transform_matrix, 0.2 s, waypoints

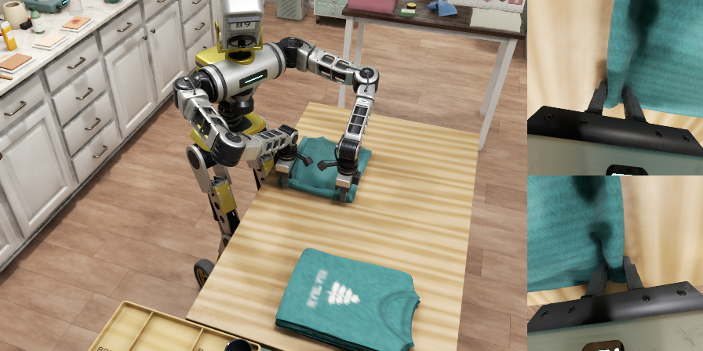R 291 1 822, -3 5 -100, 50 -86 -6, 28. L 475 104 822, -3 5 -100, -50 86 6, 29. Base. Camera 1351 -952 2048, -60 48 -64, 63 78 -1
right matrix: 0.864 0.503 -0.028 0.291 0.503 -0.863 0.049 0.001 0.001 -0.056 -0.998 0.822; gripper: 0.028
left matrix: -0.866 -0.499 -0.027 0.475 -0.500 0.864 0.051 0.104 -0.002 0.058 -0.998 0.822; gripper: 0.029
base: 0.000 0.000 0.000

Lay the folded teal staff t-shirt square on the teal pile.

right matrix: 0.864 0.504 0.001 0.290 0.504 -0.864 0.000 0.003 0.001 0.000 -1.000 0.823; gripper: 0.023
left matrix: -0.866 -0.500 0.002 0.474 -0.500 0.866 0.000 0.106 -0.002 -0.001 -1.000 0.822; gripper: 0.023
